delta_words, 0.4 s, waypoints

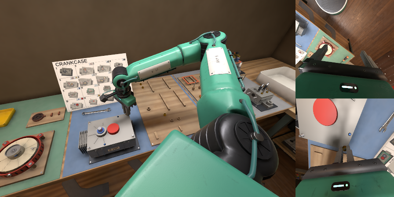R -106 496 440, 0 100 0, -72 0 70, 12. L -517 170 -49, 0 100 0, -66 0 -75, 110. Base. Head -49 42. Camera 597, 0 67 74, 100 0 0

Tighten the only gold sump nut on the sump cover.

R away 1 tipaway 1 cw 51 close 12 L right 0 tipaway 0 B500500500 E501500
